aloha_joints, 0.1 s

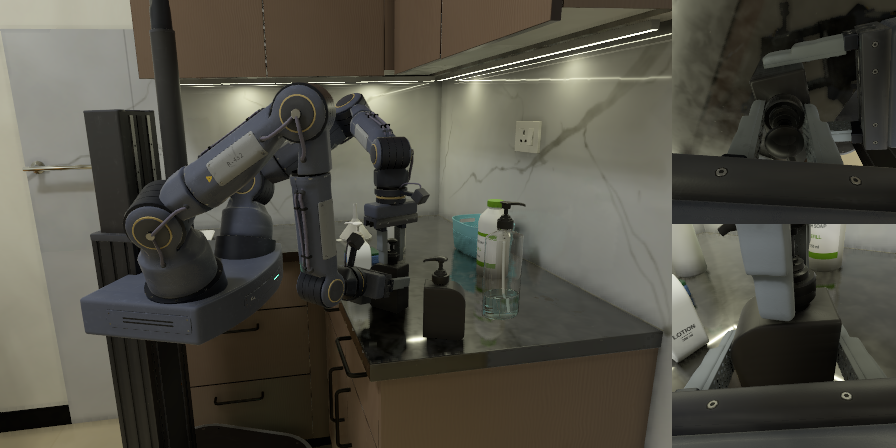R joints -14 60 -20 120 121 74 0, 461 17 68, 45 87 -21, 89 -46 0, 77. L joints 4 54 48 91 -57 74 -162, 467 16 119, 0 0 -100, -72 -70 0, 32. Torso joints 494. Base. Camera 576 -926 411, -23 95 -22, 97 23 -3
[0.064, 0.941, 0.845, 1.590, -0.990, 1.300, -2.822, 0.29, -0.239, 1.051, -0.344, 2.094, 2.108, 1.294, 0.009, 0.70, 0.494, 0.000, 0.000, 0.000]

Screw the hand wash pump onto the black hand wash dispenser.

[0.064, 0.941, 0.845, 1.589, -0.989, 1.300, -2.823, 0.40, -0.239, 1.051, -0.344, 2.093, 2.108, 1.291, 0.011, 0.64, 0.494, 0.000, 0.000, 0.000]
